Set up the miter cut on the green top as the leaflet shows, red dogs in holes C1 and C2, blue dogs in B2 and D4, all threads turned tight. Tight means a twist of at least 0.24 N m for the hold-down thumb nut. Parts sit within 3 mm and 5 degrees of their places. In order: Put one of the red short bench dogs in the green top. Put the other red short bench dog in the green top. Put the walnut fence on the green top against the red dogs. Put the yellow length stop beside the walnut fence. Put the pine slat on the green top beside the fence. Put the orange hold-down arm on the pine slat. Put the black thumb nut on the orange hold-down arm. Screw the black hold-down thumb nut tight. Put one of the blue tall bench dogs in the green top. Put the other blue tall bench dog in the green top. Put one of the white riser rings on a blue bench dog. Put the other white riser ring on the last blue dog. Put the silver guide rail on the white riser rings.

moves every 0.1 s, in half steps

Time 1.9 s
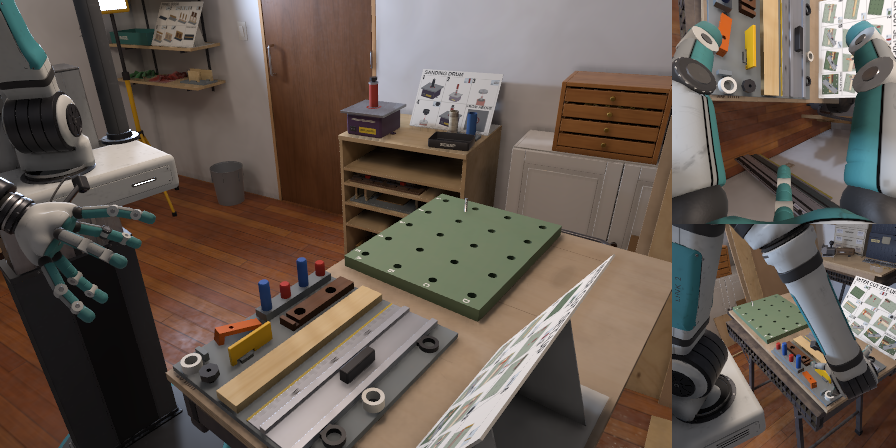C528 R409606425579561501508492401158t500410647i585472647m553573647r447573647l415472647e353482479

R499498502
B500503500
B501509500
B502518500
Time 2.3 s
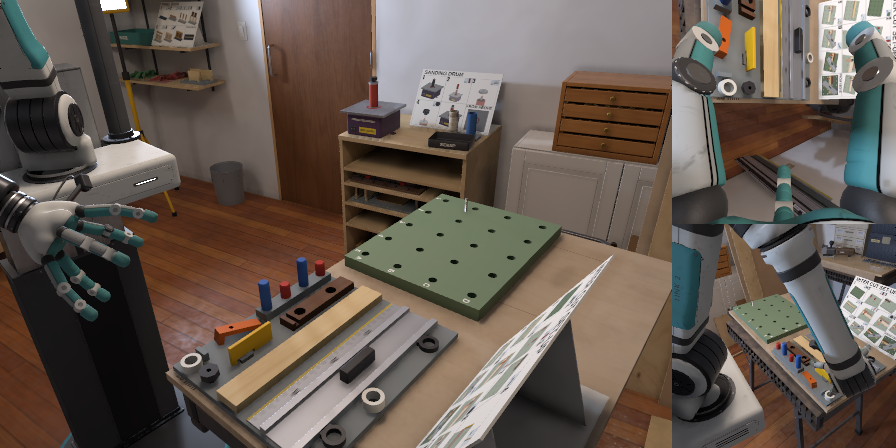C528 R411605427579561501508492401158t500410647i585472647m553573647r447573647l415472647e355482480

R503500502 B503528500
B504537500
B504544500
B505550500
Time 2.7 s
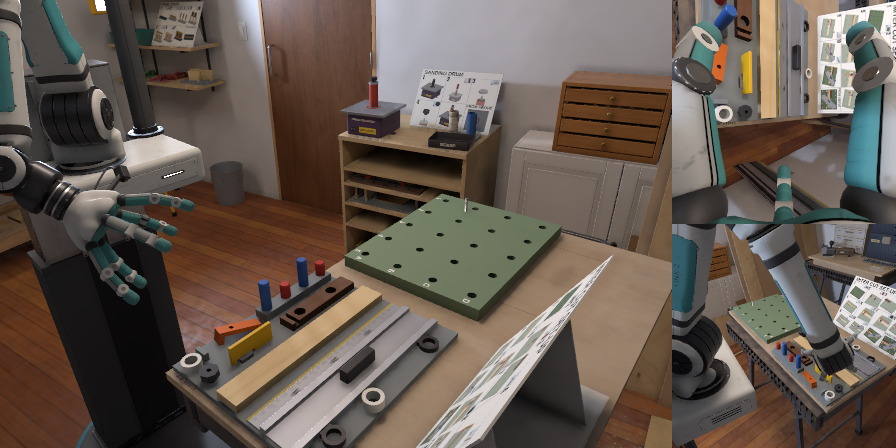C528 R425606437579561501508492401158t500410647i585472647m553573647r447573647l415472647e367482490

B506556500
B506562500
B506566500
B506568500
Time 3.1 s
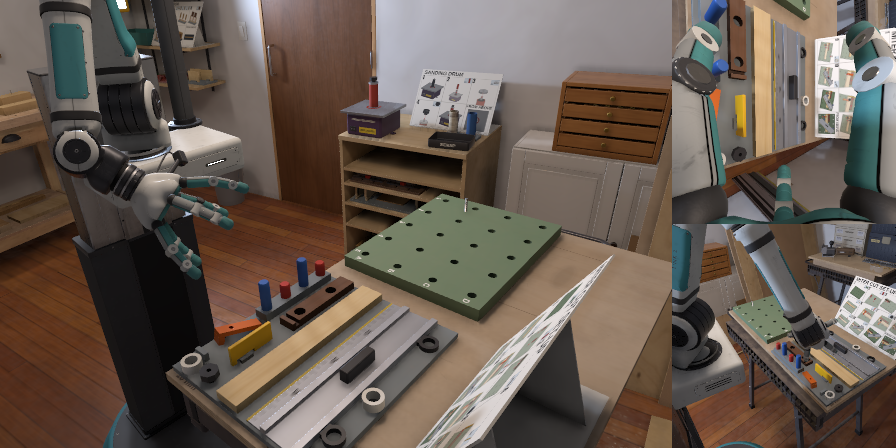C528 R446606454579561501508492401158t500410647i585472647m553573647r447573647l415472647e388482506

B507568500
B507568500
B507567500
B506565500
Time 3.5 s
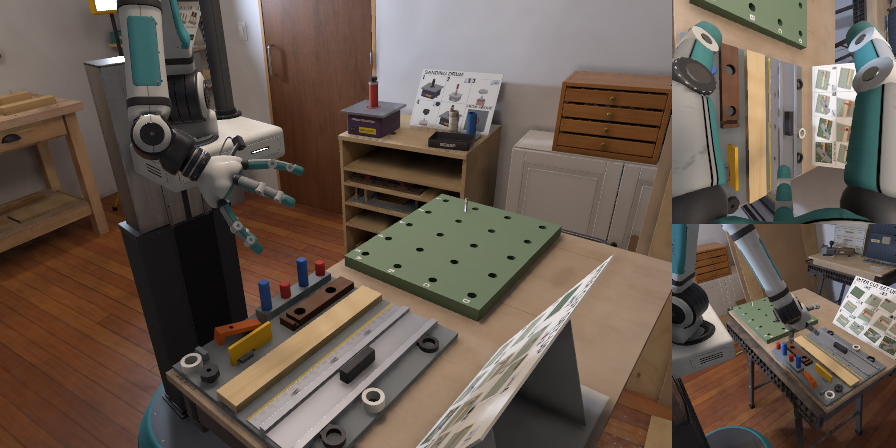C528 R470606473579561501508492401158t500410647i585472647m553573647r447573647l415472647e411482524

B506561500
B505555500
B505549500
B504542499
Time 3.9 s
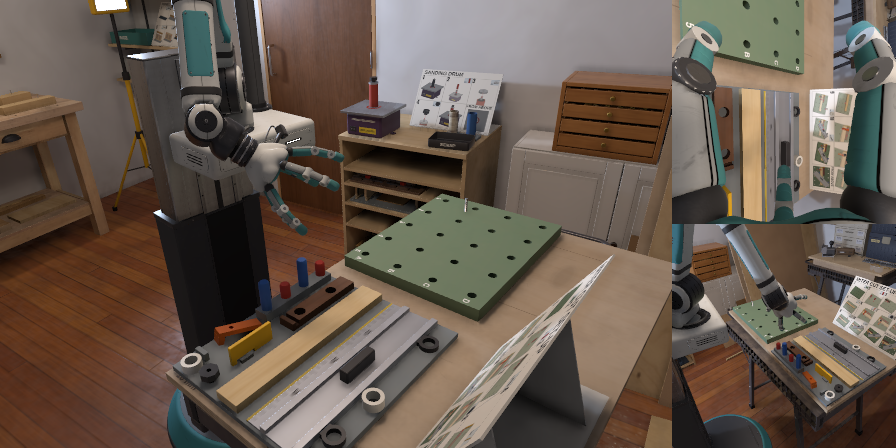C528 R487606486579561501508492401158t500410647i585472647m553573647r447573647l415472647e431482539

B504534499
B503526500
B502517501
B500508500
